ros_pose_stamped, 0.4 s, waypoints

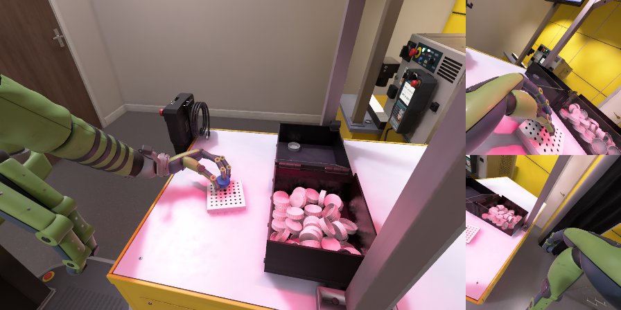R 568 -74 278, 0 0 -100, 100 0 0, 118, tips 15 -28 141, 23 110 144, 6 110 144. L 659 287 47, 90 -32 -31, -37 -92 -13, 28, tips 16 -15 146, 23 -47 143, 6 -70 144. Camera 803 -155 468, -19 78 -59, 98 21 -4
right_pose: {position: {x: 0.5678, y: -0.0735, z: 0.2781}, orientation: {x: -0.707, y: -0.708, z: 0.000, w: 0.001}}
right_gripper: {position: 0.1181}
right_thumb: {thumb_x: 0.0151, thumb_y: -0.0277, thumb_z: 0.1408}
right_index: {index_x: 0.0232, index_y: 0.1102, index_z: 0.1438}
right_middle: {middle_x: 0.0062, middle_y: 0.1104, middle_z: 0.1438}
left_pose: {position: {x: 0.6593, y: 0.2868, z: 0.0472}, orientation: {x: 0.786, y: -0.193, z: 0.585, w: 0.060}}
left_gripper: {position: 0.0284}
left_thumb: {thumb_x: 0.0156, thumb_y: -0.0150, thumb_z: 0.1465}
left_index: {index_x: 0.0231, index_y: -0.0466, index_z: 0.1430}
left_middle: {middle_x: 0.0060, middle_y: -0.0702, middle_z: 0.1441}

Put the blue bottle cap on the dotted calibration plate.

right_pose: {position: {x: 0.5678, y: -0.0737, z: 0.2781}, orientation: {x: -0.706, y: -0.708, z: 0.000, w: 0.000}}
left_pose: {position: {x: 0.6697, y: 0.2633, z: 0.0368}, orientation: {x: 0.785, y: -0.197, z: 0.584, w: 0.063}}
left_gripper: {position: 0.0255}
left_thumb: {thumb_x: 0.0151, thumb_y: -0.0172, thumb_z: 0.1466}
left_index: {index_x: 0.0231, index_y: -0.0464, index_z: 0.1429}
left_middle: {middle_x: 0.0060, middle_y: -0.0668, middle_z: 0.1431}
